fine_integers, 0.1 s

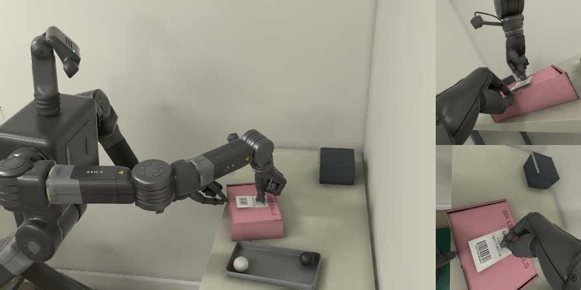R 576 109 870, -24 -12 -96, 56 80 -24, 0, tips 11 52 121, 21 43 123, 6 45 63, -10 43 56, -22 42 51. L 460 101 857, 74 17 -65, -58 -32 -75, 0, tips 15 -47 122, 16 -58 127, 7 -43 72, -10 -40 64, -21 -39 57. Base. Camera 746 -1181 1727, -19 87 -46, 98 19 -5
57597,10861,87006,-9052,-27904,2783,0,1065,5185,12091,2144,4258,12251,629,4535,6255,-999,4261,5618,-2211,4165,5087,45957,10138,85733,-20120,13151,-7677,0,1547,-4682,12227,1576,-5767,12675,650,-4343,7246,-976,-4024,6430,-2112,-3911,5736,0,0,0

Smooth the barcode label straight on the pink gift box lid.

55955,10532,86402,-8897,-27845,2807,0,1681,5950,11788,1966,3696,11919,630,4509,6261,-1014,4276,5606,-2154,4178,5150,46565,10422,84231,-20314,13278,-7378,0,1610,-5379,12026,1858,-3938,12044,650,-4341,6957,-976,-4023,6140,-2075,-3907,5620,-10,0,7
